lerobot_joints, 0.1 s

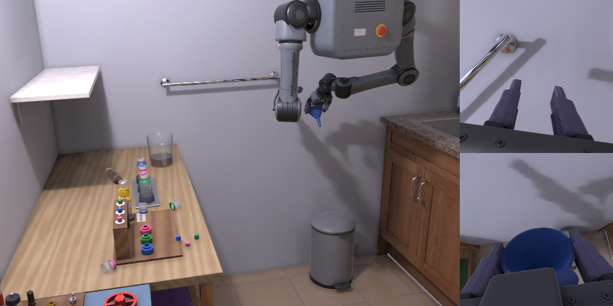R joints 20 34 -73 110 45 -73 41, 452 -135 174, 64 -10 -76, -15 -99 0, 88. L joints -8 7 -33 94 12 7 130, 518 12 240, 93 -37 1, -21 -56 -80, 42. Torso joints 657. Base. Camera -1507 1147 717, 88 -36 -31, -39 -92 -3
{"right_j1.pos": 19.7, "right_j2.pos": 34.1, "right_j3.pos": -73.4, "right_j4.pos": 110.3, "right_j5.pos": 44.5, "right_j6.pos": -73.4, "right_j7.pos": 40.8, "right_grip.pos": 93, "left_j1.pos": -7.9, "left_j2.pos": 6.8, "left_j3.pos": -32.9, "left_j4.pos": 93.8, "left_j5.pos": 12.1, "left_j6.pos": 6.6, "left_j7.pos": 129.5, "left_grip.pos": 44, "t1.pos": 657.3, "forward.pos": 0.0, "left.pos": 0.0, "turn_left.pos": 0.0}

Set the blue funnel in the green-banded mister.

{"right_j1.pos": 19.7, "right_j2.pos": 34.1, "right_j3.pos": -73.3, "right_j4.pos": 110.3, "right_j5.pos": 44.5, "right_j6.pos": -73.4, "right_j7.pos": 40.7, "right_grip.pos": 90, "left_j1.pos": -7.9, "left_j2.pos": 6.8, "left_j3.pos": -32.9, "left_j4.pos": 93.7, "left_j5.pos": 12.1, "left_j6.pos": 6.6, "left_j7.pos": 129.5, "left_grip.pos": 44, "t1.pos": 657.3, "forward.pos": -0.9, "left.pos": 0.3, "turn_left.pos": 0.0}
